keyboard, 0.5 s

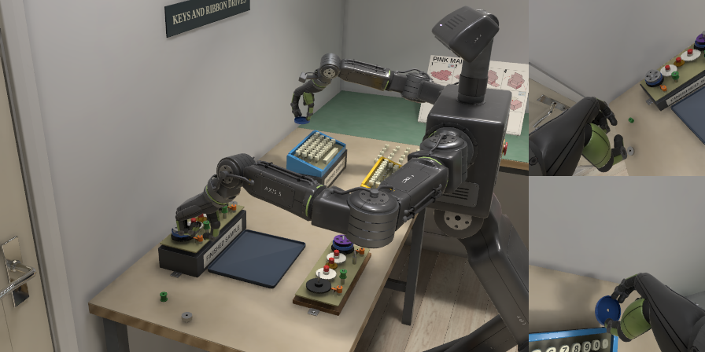R 137 673 2006, -1 100 1, -63 -1 78, 36, tips 15 21 124, 24 71 125, 5 72 125, -10 43 56, -22 42 51. L -144 685 1166, 0 100 2, 92 0 -39, 8, tips 17 -30 107, 18 -64 108, 6 -43 74, -10 -40 66, -21 -39 60. Base. Camera 1687, 0 41 91, 100 0 0

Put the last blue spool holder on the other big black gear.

R> a42 r7 s109 q6 x15
